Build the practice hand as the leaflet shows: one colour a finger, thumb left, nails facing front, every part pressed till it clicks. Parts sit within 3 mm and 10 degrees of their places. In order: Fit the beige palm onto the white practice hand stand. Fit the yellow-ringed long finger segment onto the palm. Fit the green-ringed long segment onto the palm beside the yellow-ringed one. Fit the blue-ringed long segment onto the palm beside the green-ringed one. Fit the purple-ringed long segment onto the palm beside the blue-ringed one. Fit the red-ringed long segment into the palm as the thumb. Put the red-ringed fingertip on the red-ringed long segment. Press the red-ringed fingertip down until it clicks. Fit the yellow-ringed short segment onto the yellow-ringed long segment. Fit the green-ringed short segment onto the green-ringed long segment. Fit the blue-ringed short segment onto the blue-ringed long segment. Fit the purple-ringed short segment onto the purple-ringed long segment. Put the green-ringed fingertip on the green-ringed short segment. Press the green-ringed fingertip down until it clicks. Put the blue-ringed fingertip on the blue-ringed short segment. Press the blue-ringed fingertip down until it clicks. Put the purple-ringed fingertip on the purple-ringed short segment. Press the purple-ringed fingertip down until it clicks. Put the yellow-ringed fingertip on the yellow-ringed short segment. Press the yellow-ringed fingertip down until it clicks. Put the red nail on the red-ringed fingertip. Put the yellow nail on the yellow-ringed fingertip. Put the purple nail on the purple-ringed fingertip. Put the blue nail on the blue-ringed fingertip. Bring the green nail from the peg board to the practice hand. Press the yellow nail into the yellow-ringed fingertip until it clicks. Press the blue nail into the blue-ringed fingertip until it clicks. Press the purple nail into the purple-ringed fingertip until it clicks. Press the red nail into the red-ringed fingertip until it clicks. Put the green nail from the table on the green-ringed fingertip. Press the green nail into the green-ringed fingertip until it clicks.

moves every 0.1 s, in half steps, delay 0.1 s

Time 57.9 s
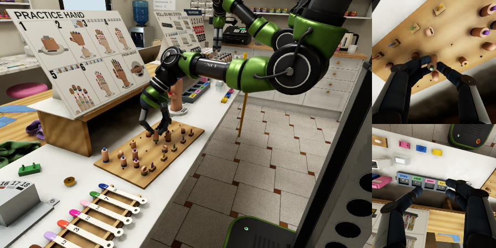C527 R537542534500600500490500401045t500469646i512531647m488531647e597526470 L475591414499600500408500461007t500512645i512486647m488489646e558527366

L510400548501510497500t500486494m500511495
L515404577499516496500t500484493i500515494m500512495
L518416596499520496500m500513495
L520424607499520496500
L521426608501522494500
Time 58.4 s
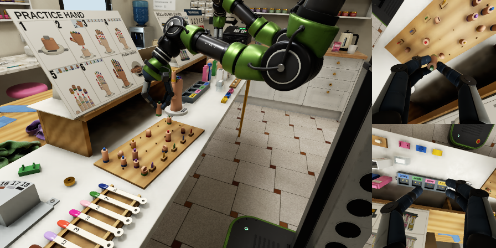C527 R537542533500600500490500401045t500469646i512531647m488531647e597526470 L477573426501600500405501468007t500511645i512486647m488490646e555526371

L521426608501522494500
L521426608501522494500
L521426608501522494500
L523428610501522494500
L524436612502522496500
